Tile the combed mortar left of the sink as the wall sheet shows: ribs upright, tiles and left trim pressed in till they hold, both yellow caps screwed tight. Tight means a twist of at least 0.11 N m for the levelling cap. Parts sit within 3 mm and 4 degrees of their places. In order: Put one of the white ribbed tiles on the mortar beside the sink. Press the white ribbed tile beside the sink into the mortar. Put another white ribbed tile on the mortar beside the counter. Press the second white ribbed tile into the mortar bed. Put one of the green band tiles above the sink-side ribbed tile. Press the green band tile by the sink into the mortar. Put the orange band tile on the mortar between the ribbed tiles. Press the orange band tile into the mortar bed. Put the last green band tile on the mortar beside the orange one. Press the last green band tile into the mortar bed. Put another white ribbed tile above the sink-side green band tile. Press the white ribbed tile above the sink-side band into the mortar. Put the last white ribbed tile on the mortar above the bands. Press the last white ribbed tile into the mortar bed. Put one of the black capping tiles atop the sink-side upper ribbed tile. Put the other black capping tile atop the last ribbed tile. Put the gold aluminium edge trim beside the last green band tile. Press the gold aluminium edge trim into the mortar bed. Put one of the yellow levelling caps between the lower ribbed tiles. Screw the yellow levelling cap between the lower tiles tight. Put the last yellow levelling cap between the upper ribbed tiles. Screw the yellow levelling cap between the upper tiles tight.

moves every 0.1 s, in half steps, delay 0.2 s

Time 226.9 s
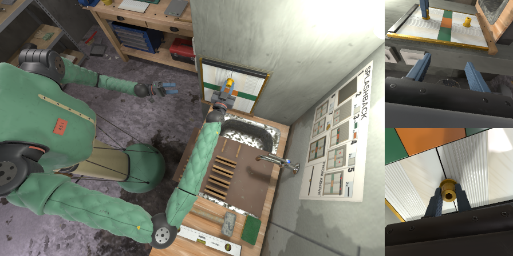C567 R530681384539500592409485538025e451677221 L456711402600500499500600508070e292745456

R499496498544500599500
R499496498545500600500
R497496499542500599500
R497496499542500597500
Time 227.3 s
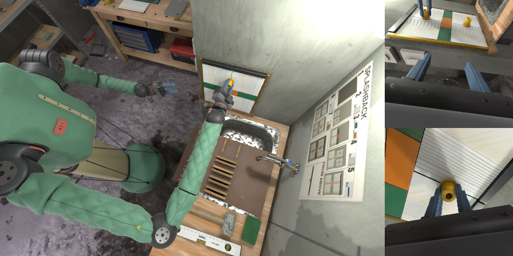C567 R530681384539500592449417521025e451678221 L456711402600500499500600508070e292745456

R497496499544500597500
R497496499541500591514e523438503
R497494499526500561511e523436503
Re515458504
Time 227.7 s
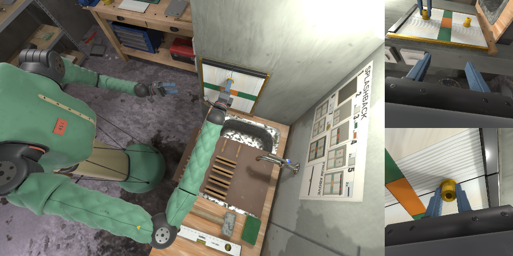C567 R530681384538500592520402492025e451676221 L456711402600500499500600508070e292745456

Re512472508
Re510480509
R489496500502500499500e507484506
R489494500499500492500e507486506
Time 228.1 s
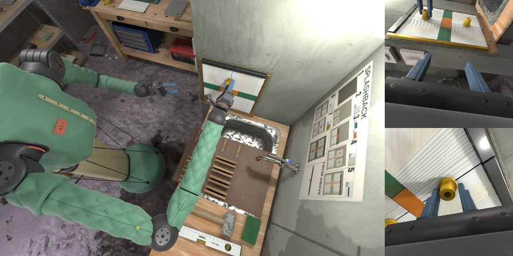C567 R531681384538500592537408485036e453671220 L456711401600500499500600508070e292745456

R491494499482500458500
R494496501466500421500
R494498501458500403500
R496496500458502401500
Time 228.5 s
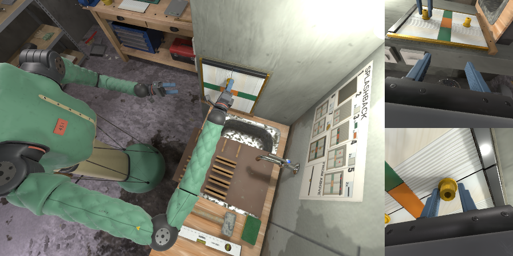C567 R531681384538500592515401494036e452673220 L456711401600500499500600508070e292745456

R495496498459502400500
R495496498459500400500
R497496497458500401500
R497498497458500401500
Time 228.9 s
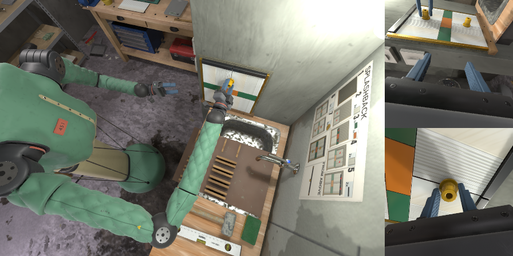C567 R530681384538499592444421523036e451678221 L456711402600500499500600508070e292745456

R497496499458500401500
R499496498458502401500
R497498497458502403500
R497498497458500403500
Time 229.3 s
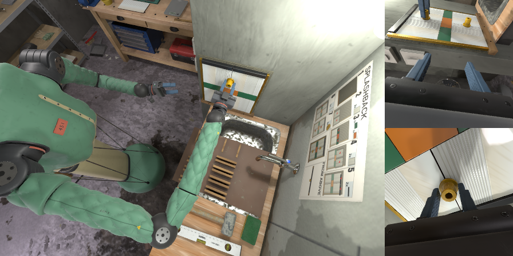C567 R530681384538500592408491538036e451677221 L456711401600500499500600508070e292745456

R497496497458500401500
R497496497458500403500
R498496496459500404500
R499496498460500402500
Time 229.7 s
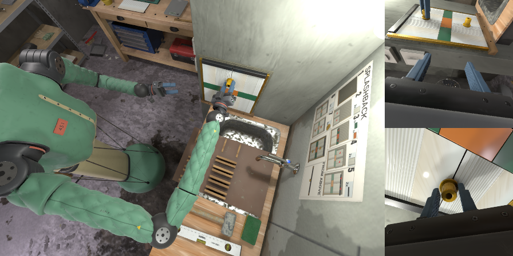C567 R530681384538500592432567528036e451677221 L456711401600500499500600508070e292745456

R497498499459500400500
R497498497458502401500
R498494496458502403500
R498496496458500403500
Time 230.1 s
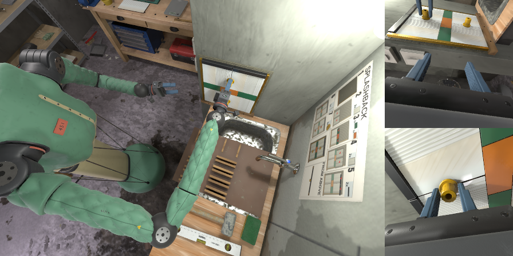C567 R530681384538500592499600501036e451678221 L456711401600500499500600508070e292745456

R497496497458500401500
R497496497459500400500
R497496499459500400500
R499498498461500408500
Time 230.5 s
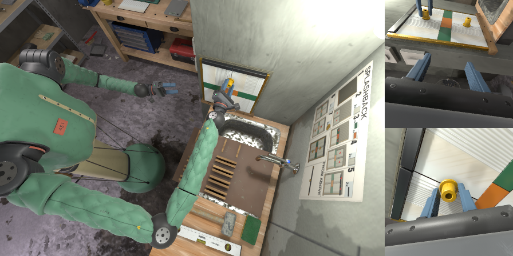C567 R530681384538500592567569472036e451677221 L456711401600500499500600508070e292745456

R498496496476500445500
R497496497492500482500
hold
R496494500501500502483
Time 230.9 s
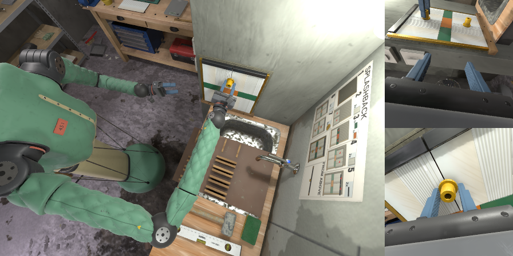C567 R531681384538500592591518463036e451678221 L456711402600500499500600508070e292745456

hold
hold
hold
hold
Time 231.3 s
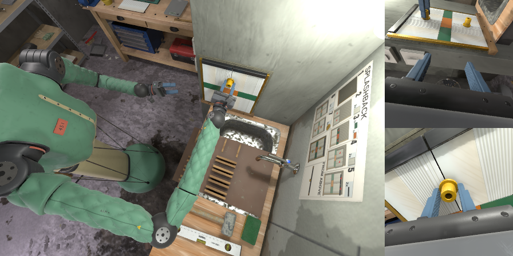C567 R530681384538500592591518463026e451678221 L456711401600500499500600508070e292745456

hold
hold
R499496498502500499490
hold
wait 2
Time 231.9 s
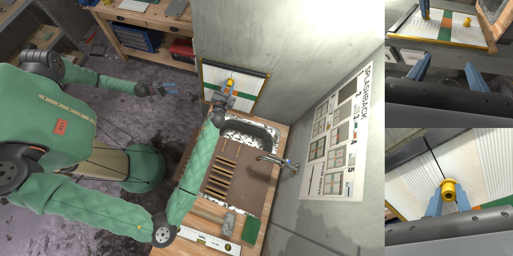C567 R530681384538500592591518463025e451678221 L456711401600500499500600508070e292745456

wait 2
R498496496517500540500
R498494496535500583500
R498496496542500599500
R499496498543500601500
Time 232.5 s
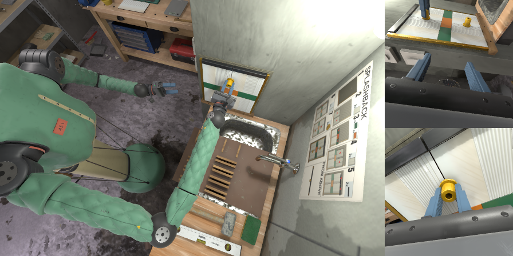C567 R530681384538500592588530464025e451678221 L456711402600500499500600508070e292745456

R499496498542500599500
R499496498543500601500
R498496496543500601500
R498496496543500601500
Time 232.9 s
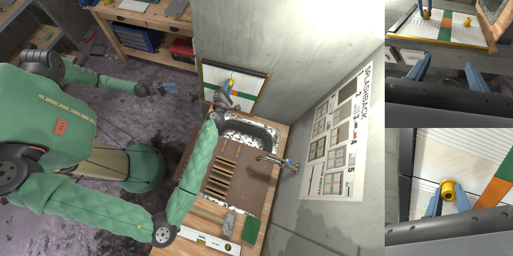C567 R530681384538500592540590484025e451678221 L456711401600500499500600508070e292745456

R498496496542500599500
R498496496542500599500
R498496496543500601500
R499496498542498599500
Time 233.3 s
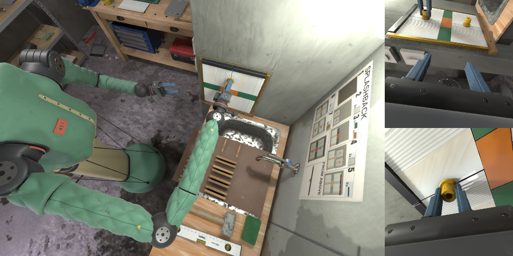C567 R530681384539500592466593515025e451678221 L456711402600500499500600508070e292745456

R499496498542498599500
R498496496542500599500
R498496496543500601500
R498496496544500599500
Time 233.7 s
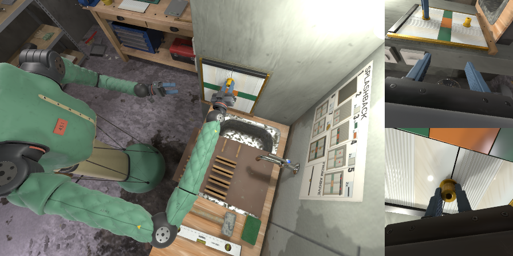C567 R530681384539500592414536536025e451677221 L456711401600500499500600508070e292745456

R498496496544500597500
R499496498542498597500
R499496498542500597500
R499496498544500599500
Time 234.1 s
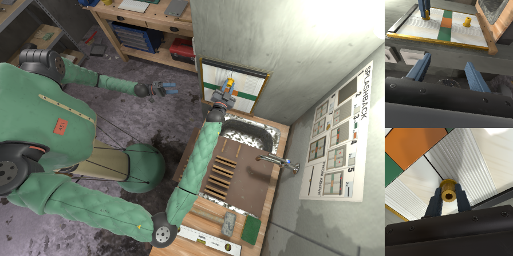C567 R530681384539500592418454534025e451678221 L456711402600500499500600508070e292745456

R498496496544500599500
R497496497542500599500
R497496497542500597500
R497496499541500591500e522440506
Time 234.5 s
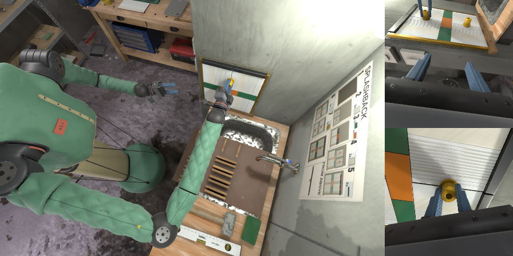C567 R530681384538500592475404510025e451677221 L456711402600500499500600508070e292745456

R496494500525500559500
R493494499509500520500
hold
R491492499
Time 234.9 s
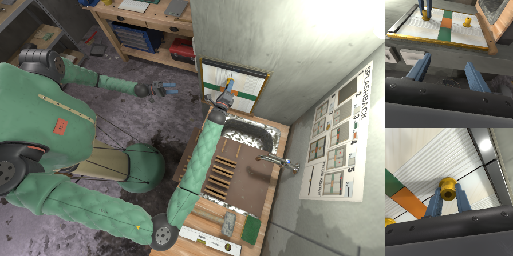C567 R531681384538500592535408486025e453670221 L456711401600500499500600508070e292745456

R491492499503500501500
R491492499508500514500
R491492499511500526500
R491492499508500518500
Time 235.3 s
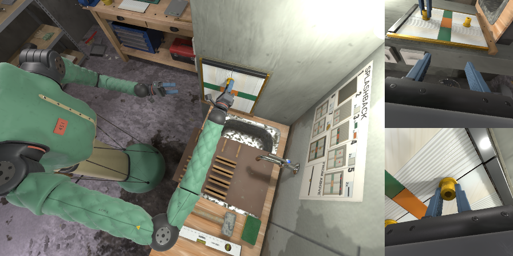C567 R531682384538500592537408485024e454669220 L456711402600500499500600508070e292745456

hold
hold
R491492499503500503520
hold
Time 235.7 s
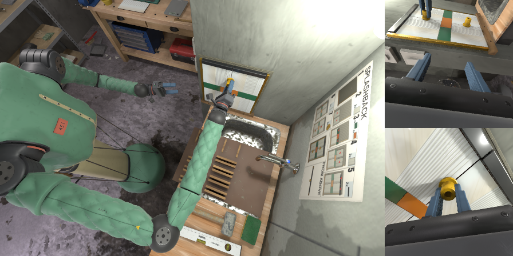C567 R531682384538500593546413481024e454667220 L456711402600500499500600508070e292745456

hold
hold
R489498494501502502536
R479498466
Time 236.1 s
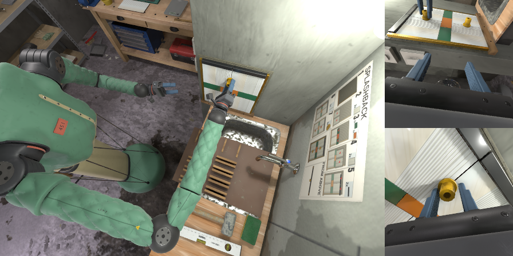C567 R531681384538499593547414480044e454666220 L456711401600500499500600508070e292745456

R466500430501500502500
R455496406
R449496402
R454498413
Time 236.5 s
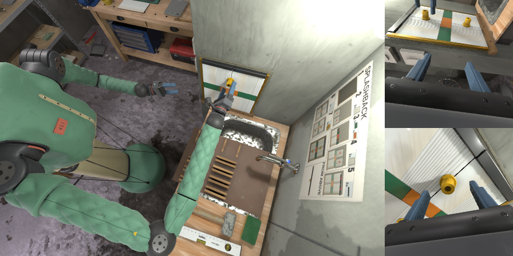C567 R528681376538500592548414480080e451668212 L456712402600500499500600508070e292745456

R464496437
R480498467
R491498493
hold
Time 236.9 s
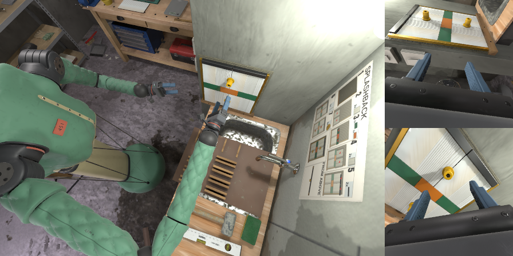C567 R520681358538499592548415479080e443663195 L456711401600500499500600508070e292745456

hold
hold
hold
hold
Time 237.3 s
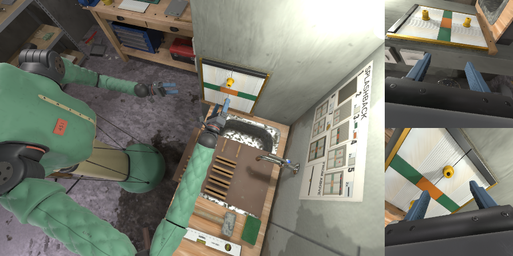C567 R519681357538499592548415480080e442661194 L456711401600500499500600508070e292745456

hold
hold
hold
hold
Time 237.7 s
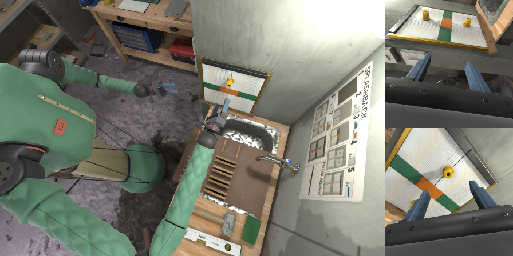C567 R519681356538499592548415480080e442661194 L456711401600500499500600508070e292745456

hold
hold
hold
hold
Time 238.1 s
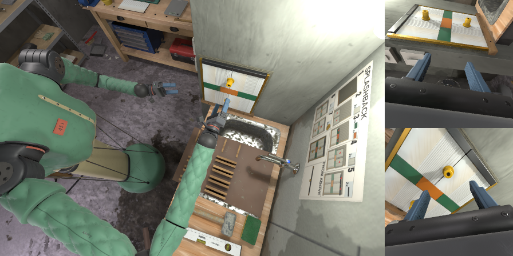C567 R519681356538499592548415480080e442661194 L456711401600500499500600508070e292745456

hold
hold
hold
hold
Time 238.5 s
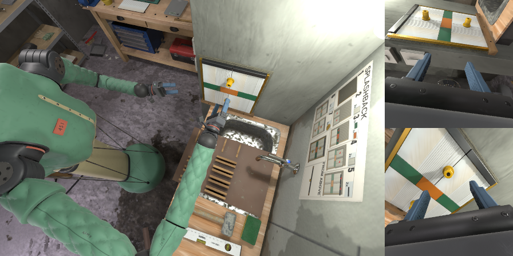C567 R519681356538499592548415480080e442661194 L456711401600500499500600508070e292745456

done
